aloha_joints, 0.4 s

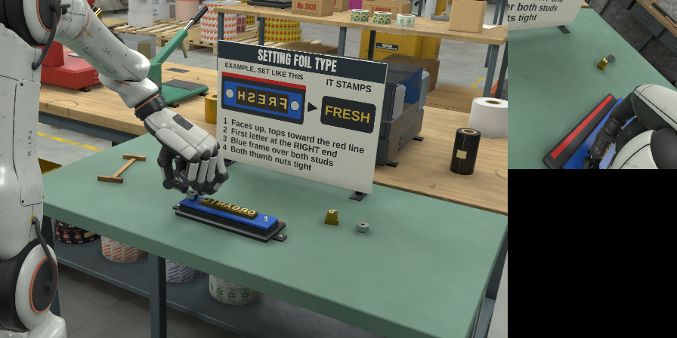R joints -12 10 109 -63 83 88, 564 -33 40, 0 0 -100, 11 -99 0, 6, tips 25 46 155, 25 86 156, 9 62 93, -14 58 82, -30 58 75. Torso joints 413. Base. Camera -450 -522 553, 88 31 -37, 35 -94 4
[-0.202, 0.167, 1.907, -1.104, 1.447, 1.543, 0.05, 0.025, 0.046, 0.155, 0.025, 0.086, 0.156, 0.009, 0.062, 0.093, -0.014, 0.058, 0.082, -0.030, 0.058, 0.075, 0.413, 0.000, 0.000, 0.000]

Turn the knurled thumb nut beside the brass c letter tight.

[-0.137, 0.463, 1.506, -1.094, 2.103, 1.807, 0.00, 0.025, 0.054, 0.151, 0.026, 0.078, 0.153, 0.009, 0.064, 0.089, -0.015, 0.061, 0.079, -0.031, 0.059, 0.072, 0.413, 0.000, 0.000, 0.001]
